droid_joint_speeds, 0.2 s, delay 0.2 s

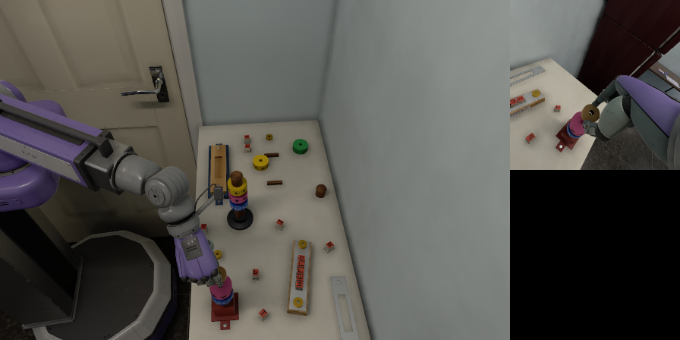R joints 34 91 38 -23 -60 59, 549 -394 205, 21 3 -98, 12 -99 0, 12, tips 15 23 122, 15 67 123, 7 33 70, -8 29 64, -17 31 57. Torso joints 710. Base. Camera 590 -755 982, 8 63 -77, 99 -15 -2

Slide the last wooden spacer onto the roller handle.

[0.01, -0.17, 0.000, -0.04, 0.16, 0.08, 1.00, 0.000, 0.000, 0.000, 0.000, 0.000, 0.000, 0.000, 0.000, 0.000, 0.000, 0.000, 0.000, 0.000, 0.000, 0.000, 0.000, 0.000, 0.000, 0.00]
